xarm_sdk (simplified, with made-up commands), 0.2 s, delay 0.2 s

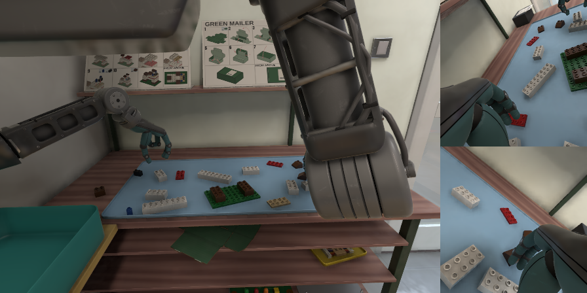R 379 -511 60, 1 1 -100, 100 7 1, 49, tips 15 15 124, 23 79 126, 6 79 125, -10 40 66. L 431 3 127, -1 0 -100, -67 74 0, 43, tips 15 -18 124, 24 -76 126, 6 -76 125, -10 -40 66. Base. Camera -257 -168 399, 94 -5 -34, -7 -100 -3
right.set_servo_cartesian([378.9, -510.8, 59.7, 179.6, -0.6, 93.9])
right.set_gripper_position(437)
right.move_thumb(14.9, 14.6, 124.5)
right.move_index(23.2, 78.6, 125.7)
right.move_middle(5.9, 79.3, 125.3)
right.move_ring(-10.0, 40.1, 65.5)
left.set_servo_cartesian([430.9, 2.7, 126.8, 179.8, -0.3, -138.0])
left.set_gripper_position(381)
left.move_thumb(15.0, -17.6, 124.0)
left.move_index(24.1, -75.6, 125.5)
left.move_middle(6.5, -75.6, 125.3)
left.move_ring(-9.9, -40.3, 65.9)
base.move(0.0, 0.0, 0.0)

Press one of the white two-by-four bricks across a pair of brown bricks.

right.set_servo_cartesian([379.7, -510.4, 51.9, 179.4, 0.1, 93.4])
right.set_gripper_position(438)
right.move_thumb(15.1, 14.1, 124.5)
right.move_index(23.3, 78.4, 125.7)
right.move_middle(5.9, 79.4, 125.3)
right.move_ring(-10.4, 39.9, 65.0)
left.set_servo_cartesian([431.2, 2.9, 126.9, 179.9, -0.3, -138.0])
left.set_gripper_position(383)
left.move_thumb(15.0, -17.7, 124.0)
left.move_index(24.1, -76.3, 125.5)
left.move_middle(6.5, -75.6, 125.4)
left.move_ring(-9.9, -40.1, 65.8)
base.move(-0.1, 0.0, 0.0)
